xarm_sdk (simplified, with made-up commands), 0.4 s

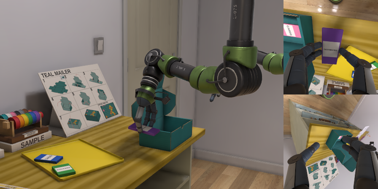R 527 -153 156, -16 66 -73, -75 40 53, 59, tips 0 -39 146, 12 38 147, -12 38 147. L 405 310 115, 14 -2 -99, -48 87 -8, 42, tips 0 30 145, 12 -30 146, -12 -30 147. Base. Camera -614 987 478, 82 -54 -20, -55 -84 1
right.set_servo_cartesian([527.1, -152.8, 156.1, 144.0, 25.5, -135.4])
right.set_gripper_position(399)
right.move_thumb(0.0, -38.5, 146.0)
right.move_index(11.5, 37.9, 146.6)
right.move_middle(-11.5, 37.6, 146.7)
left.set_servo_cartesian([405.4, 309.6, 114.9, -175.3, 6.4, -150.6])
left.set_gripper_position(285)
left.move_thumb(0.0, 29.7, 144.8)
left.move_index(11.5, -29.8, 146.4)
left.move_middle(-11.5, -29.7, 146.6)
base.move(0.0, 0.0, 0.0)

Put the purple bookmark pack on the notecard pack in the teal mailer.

right.set_servo_cartesian([527.8, -152.6, 155.8, 144.0, 25.5, -135.4])
right.set_gripper_position(402)
right.move_thumb(0.0, -38.8, 146.0)
right.move_index(11.5, 38.3, 146.7)
right.move_middle(-11.5, 38.0, 146.8)
left.set_servo_cartesian([465.3, 189.0, 113.3, -170.9, 5.8, -155.9])
left.set_gripper_position(185)
left.move_thumb(0.0, 20.7, 142.8)
left.move_index(11.5, -22.6, 145.2)
left.move_middle(-11.5, -21.7, 145.2)
